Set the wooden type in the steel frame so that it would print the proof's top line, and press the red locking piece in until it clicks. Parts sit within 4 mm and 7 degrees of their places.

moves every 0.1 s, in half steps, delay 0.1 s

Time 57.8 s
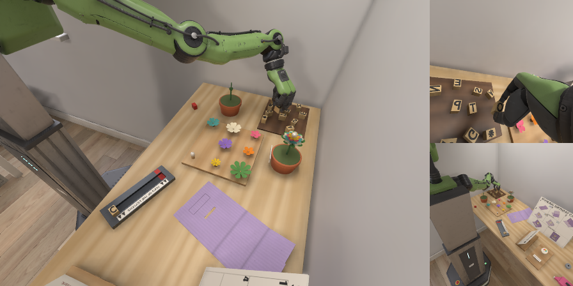C548 R560619403496600498549500413012t515527624i515564625m507545564r490542557e481558397

R498456499e499456502
R498458499e499456502
R500464500e499456502
R500478500e499468504
hold
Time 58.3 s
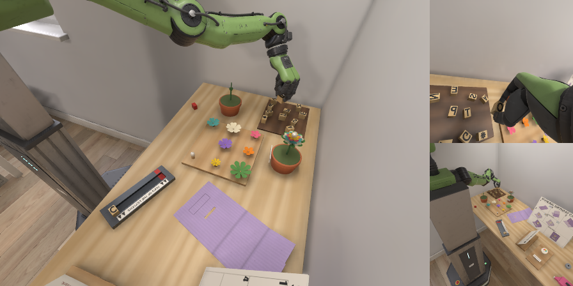C548 R560607403496600498549500413012t515527624i515564625m507545564r490542557e481545397

R499498502
hold
R500498500
hold
R500496500500498500500
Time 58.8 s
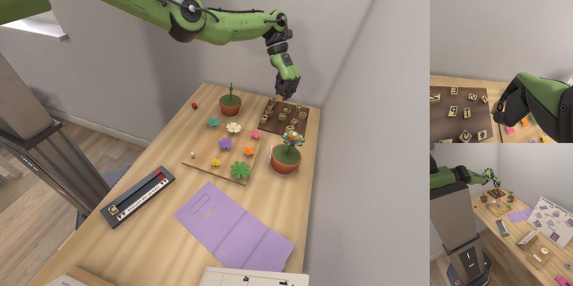C548 R559607403496600498549500413012t515527624i515564625m507545564r490542557e481545397

R499490504497496497500
R495484509495492496500
R489480513492490493500
R482476515490486492500
R472474518490484492500
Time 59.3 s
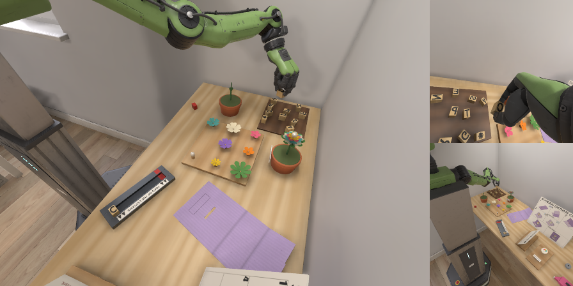C548 R558602405501600492556493417012t515527624i515564625m507545564r490542557e479549392

R463474521490482492500
R453476524489482494500
R446478521491482495500
R438478519491482497500
R435480517491482497500
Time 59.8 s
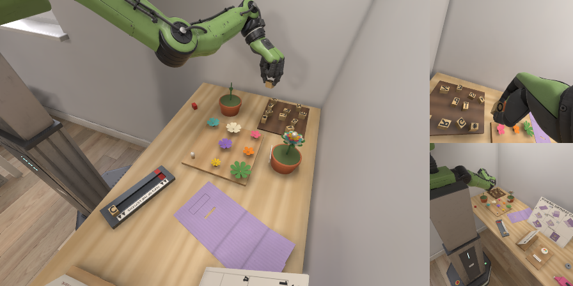C548 R545596410510598483568481429012t515527624i515564625m507545564r490542557e474555380

R438484514492482497500
R445488510494486500500
R458492506496490501500
R471496505497492501500
R486498504
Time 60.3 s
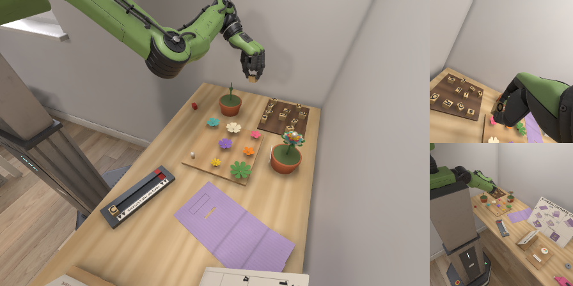C548 R532593412513597480576477439012t515527624i515564625m507545564r490542557e471556372

hold
R499500502
hold
B498500498
B490500489
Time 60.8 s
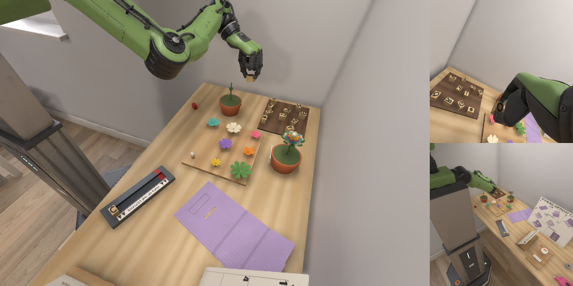C548 R531593412513597480576477439012t515527624i515564625m507545564r490542557e471557371

B477501474
B464501457
R496496488 B453502445
B445503436
R497498497501500498500 B440504431
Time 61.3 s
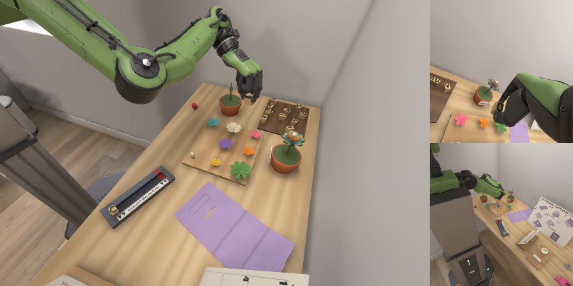C548 R522593365509597478565477428012t515527624i515564625m507545564r490542557e455557336

B440504432
B445503438
B452503446
B462502457
B475501473
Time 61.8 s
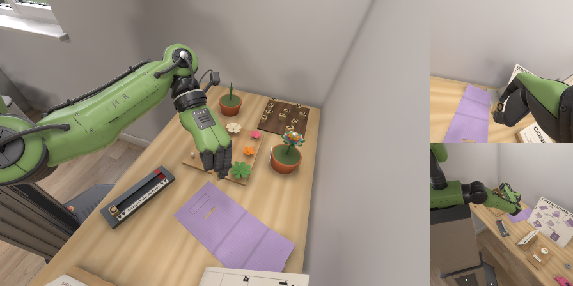C548 R496593306505597476547477415012t515527624i515564625m507545564r490542557e425557292

B489501489
R506500508
hold
R501500503
hold
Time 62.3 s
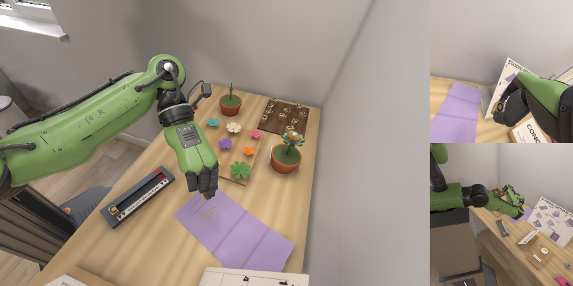C548 R494593302504597476545477414012t515527624i515564625m507545564r490542557e421557289

hold
R500500500500500500500
hold
hold
hold
